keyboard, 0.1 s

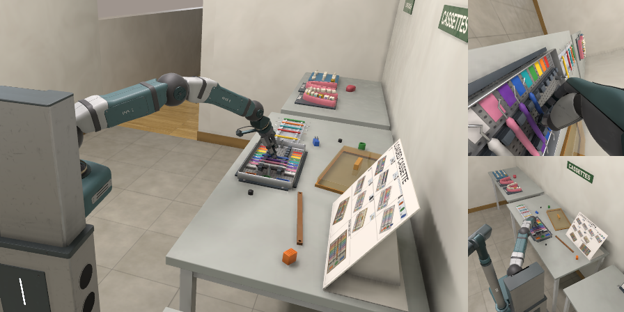R 209 625 1431, 43 88 -21, 29 9 95, 0, tips 15 36 124, 16 58 125, 7 45 62. Base. Camera 656, 3 41 91, 100 -7 0

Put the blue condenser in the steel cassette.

> r1 z3 thumb 0 -1 0 index 0 1 0
